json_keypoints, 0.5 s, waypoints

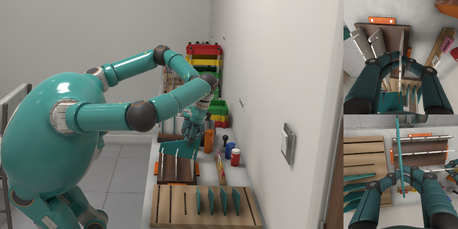R 499 -184 151, -22 10 -97, 2 99 10, 0, tips 0 -6 144, 12 9 146, -12 9 146. L 516 8 75, -9 -28 -96, 100 -3 -8, 0, tips 0 8 144, 12 -7 146, -12 -7 146. Base. Camera 437 -1618 754, 0 94 -33, 100 1 2
{"right": {"points": [525.8, -197.0, 267.4, 498.8, -194.4, 150.1, 499.2, -174.5, 152.2], "thumb": [0.0, -5.9, 144.2], "index": [11.5, 9.0, 146.1], "middle": [-11.5, 9.2, 145.8]}, "left": {"points": [526.3, 42.2, 189.8, 526.0, 8.0, 74.3, 506.1, 8.5, 75.9], "thumb": [0.0, 7.8, 144.3], "index": [11.5, -7.1, 145.9], "middle": [-11.5, -7.0, 145.9]}, "base": [0.0, 0.0, 0.000]}

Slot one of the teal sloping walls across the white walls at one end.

{"right": {"points": [525.7, -197.7, 253.9, 498.8, -195.3, 136.6, 499.2, -175.0, 138.7], "thumb": [0.0, 13.2, 133.1], "index": [11.5, -9.3, 137.3], "middle": [-11.5, -8.2, 137.3]}, "left": {"points": [526.3, 42.2, 186.7, 525.8, 8.3, 71.2, 505.9, 8.8, 72.8], "thumb": [0.0, -13.6, 132.0], "index": [11.5, 10.0, 137.1], "middle": [-11.5, 9.9, 137.3]}, "base": [-0.1, 0.0, 0.000]}
